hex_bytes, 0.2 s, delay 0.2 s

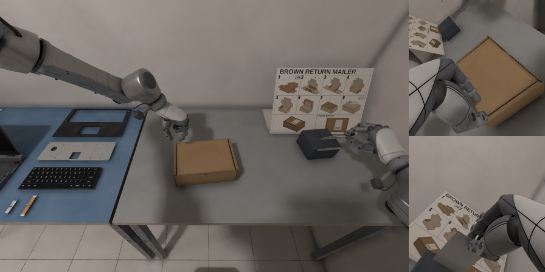R 501 469 435, -8 64 76, -6 -76 64, 0, tips 18 44 134, 25 56 135, 6 56 134, -11 47 61. L -107 515 468, -14 99 -1, -99 -14 -5, 9, tips 16 -32 134, 16 -68 135, 7 -47 80, -11 -43 71. Base. Head 0 47. Camera 658, 0 73 68, 100 0 0

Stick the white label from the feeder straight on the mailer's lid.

800800800800800800FFF7EF8018008008008008008008008008008007FA7FF804800800800E81800800800800800800800800800800800800800800800800800
